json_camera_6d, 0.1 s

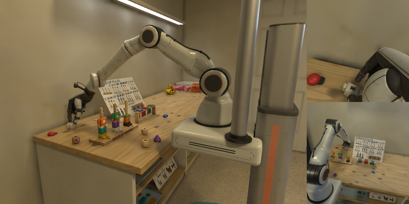R -483 106 1190, -20 98 -3, -76 -14 64, 21, tips 21 37 177, 21 96 178, 9 62 105, -14 57 94, -31 55 85. Base. Camera 415, 0 -98 -21
{"arm": {"position": [-0.483, 0.106, 1.190], "rotation": [-0.623, -0.145, -0.769, -0.757, -0.136, 0.639], "gripper": 0.021, "thumb": [0.021, 0.037, 0.177], "index": [0.021, 0.096, 0.178], "middle": [0.009, 0.062, 0.105], "ring": [-0.014, 0.057, 0.094], "little": [-0.031, 0.055, 0.085]}, "base": [0.000, 0.000, 0.000]}

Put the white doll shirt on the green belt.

{"arm": {"position": [-0.487, 0.126, 1.191], "rotation": [-0.623, -0.147, -0.769, -0.756, -0.140, 0.639], "gripper": 0.013, "thumb": [0.021, 0.043, 0.177], "index": [0.021, 0.090, 0.178], "middle": [0.009, 0.062, 0.105], "ring": [-0.014, 0.057, 0.094], "little": [-0.030, 0.055, 0.084]}, "base": [0.000, 0.000, 0.000]}
